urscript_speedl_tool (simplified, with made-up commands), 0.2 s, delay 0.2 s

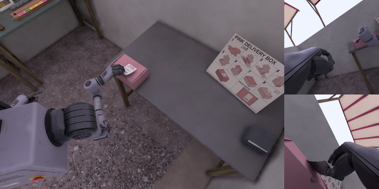R -189 870 642, 85 43 30, 29 -86 42, 16, tips 15 31 124, 22 61 125, 5 62 125, -12 62 122, -31 63 109. L -717 897 446, 38 83 41, -28 53 -80, 0, tips 33 -78 95, 26 -110 121, 5 -40 64, -11 -37 59, -27 -36 55. Base. Camera 1810, -6 88 47, 100 6 0

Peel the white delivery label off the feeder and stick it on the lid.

right: speedl(in_tool([0.032, -0.011, 0.046, 0.00, 0.00, 0.00]), a=5)
right: rq_move(212)
right: set_thumb([0.000, 0.000, 0.000])
right: set_index([0.000, 0.000, 0.000])
right: set_middle([0.000, 0.000, 0.000])
right: set_ring([0.000, 0.000, 0.000])
right: set_little([0.000, 0.000, 0.000])
left: speedl(in_tool([0.000, 0.000, 0.000, 0.00, 0.00, 0.00]), a=5)
left: rq_move(255)
left: set_thumb([0.000, 0.000, 0.000])
left: set_index([0.000, 0.000, 0.000])
left: set_middle([0.000, 0.000, 0.000])
left: set_ring([0.000, 0.000, 0.000])
left: set_little([0.000, 0.000, 0.000])
set_base([0.000, 0.000, 0.00])
